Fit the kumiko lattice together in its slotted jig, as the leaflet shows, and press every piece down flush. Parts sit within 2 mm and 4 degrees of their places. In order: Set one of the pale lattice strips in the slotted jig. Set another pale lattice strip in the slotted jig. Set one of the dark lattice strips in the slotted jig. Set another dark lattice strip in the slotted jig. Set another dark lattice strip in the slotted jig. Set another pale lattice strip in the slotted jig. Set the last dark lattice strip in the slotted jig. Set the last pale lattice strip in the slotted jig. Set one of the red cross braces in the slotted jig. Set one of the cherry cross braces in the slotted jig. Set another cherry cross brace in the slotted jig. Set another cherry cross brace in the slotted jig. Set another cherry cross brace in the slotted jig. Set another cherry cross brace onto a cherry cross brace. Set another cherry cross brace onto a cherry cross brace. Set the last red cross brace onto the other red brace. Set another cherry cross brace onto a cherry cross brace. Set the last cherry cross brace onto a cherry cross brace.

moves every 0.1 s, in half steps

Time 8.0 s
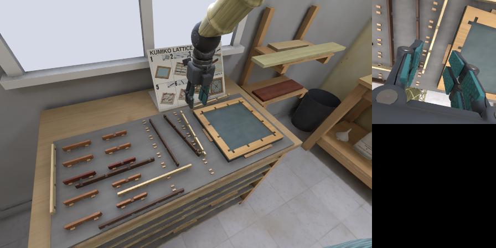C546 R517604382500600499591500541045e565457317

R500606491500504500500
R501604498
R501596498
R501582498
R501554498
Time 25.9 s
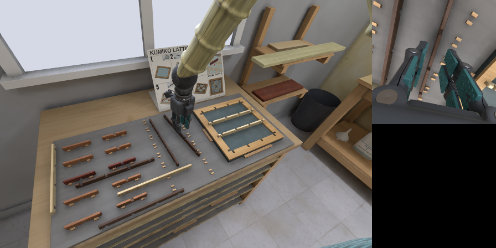C546 R504634377501600499580500560031e548474331

hold
hold
hold
R500510500
R502522501
R502536501
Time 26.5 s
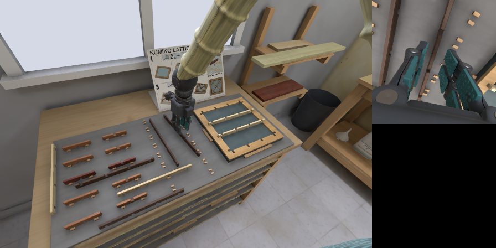C546 R504636377500600499580500560031e547475333

R499540502
R500538500
R500528500
R501516498
R501506498
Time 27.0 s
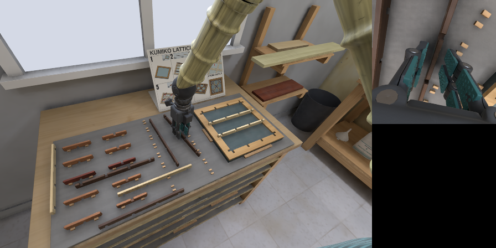C546 R505645377500600499580500560031e543481337

hold
R498500499502500501470
hold
hold
hold
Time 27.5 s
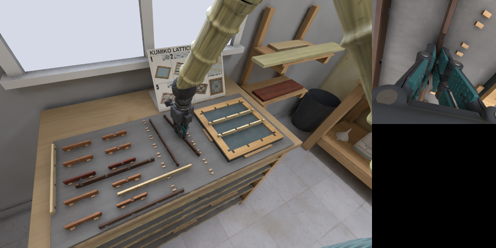C546 R504645377500600500580500560008e543481336

R500500500
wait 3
R500490500
R500476500
R502448501
R507428504498496499500
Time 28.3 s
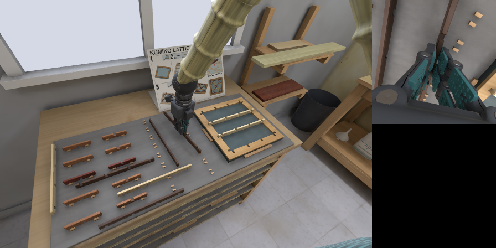C546 R505637378500600500580500560007e545477334

R524430519498482499500
R545450536500468500500
R567476558500452500500
R584492573500440500500
R593500578500434500500
